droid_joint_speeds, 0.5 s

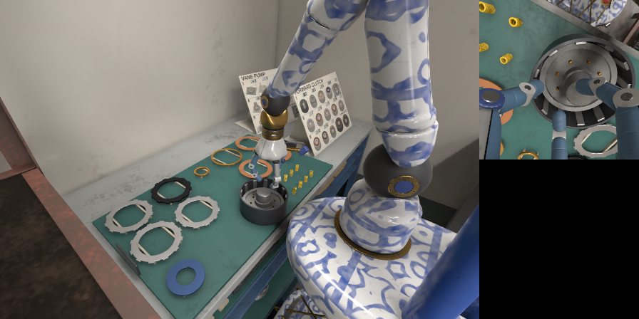R joints -26 12 -32 138 13 32 -102, 359 -22 107, 0 1 -100, 8 100 1, 43, tips 0 -29 147, 27 15 147, -25 15 147. Torso joints 509. Base. Camera 40 482 562, 55 -63 -54, -76 -65 -1

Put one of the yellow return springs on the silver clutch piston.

[0.54, 0.27, 0.03, -0.15, 0.28, -0.05, -0.94, 0.89, 0.000, 0.019, -0.001, -0.017, -0.009, 0.000, 0.016, -0.010, 0.000, -0.001, 0.000, 0.000, 0.000]
